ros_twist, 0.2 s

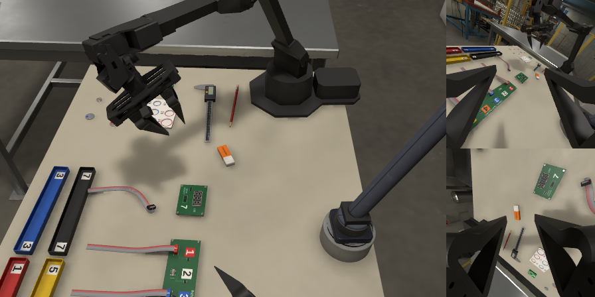R 339 -158 182, -51 -4 -86, 82 28 -50, 38. L 276 192 204, 40 -91 -12, -83 -41 38, 66. Camera 242 434 731, 0 -69 -72, -100 1 -1

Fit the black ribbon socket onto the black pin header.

right_twist: {linear: {x: 0.042, y: 0.088, z: -0.086}, angular: {x: -0.81, y: -0.53, z: 0.52}}
right_gripper: {position: 0.038}
left_twist: {linear: {x: 0.000, y: 0.000, z: 0.000}, angular: {x: 0.00, y: 0.00, z: 0.00}}
left_gripper: {position: 0.066}
